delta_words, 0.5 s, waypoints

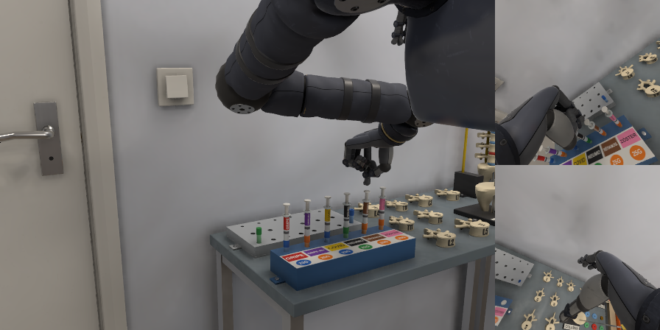R 375 -70 1024, 0 100 0, -31 0 95, 96, tips 15 -12 123, 21 106 124, 4 106 125, -13 107 122, -28 104 102. L 247 229 897, -10 97 20, 45 23 -86, 0, tips 21 -44 80, 18 -44 123, 6 -43 75, -10 -40 66, -22 -38 60. Camera 367, 0 21 98, 100 2 0

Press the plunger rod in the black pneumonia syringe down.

R near 1 tipaway 0 L left 44 down 2 near 24 tipaway 0t500500500i499496502m500500500r500500500l500500500
